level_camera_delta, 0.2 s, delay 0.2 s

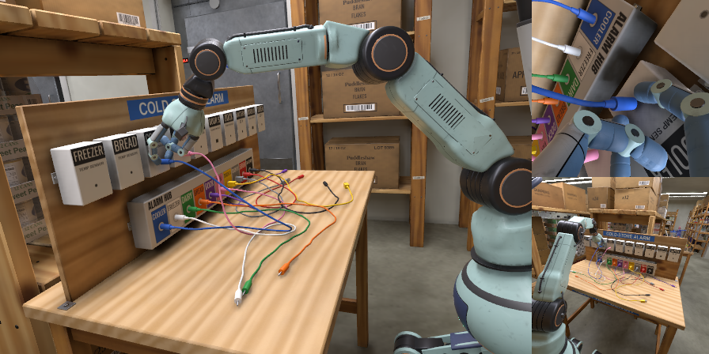R -241 151 792, -52 83 20, -78 -56 29, 33, tips 0 28 101, 20 11 146, -20 11 146. Base. Camera 371, -2 26 97, 100 8 0

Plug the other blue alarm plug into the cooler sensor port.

R517503495502499502501t500501501i500500500m500500499 B500500500
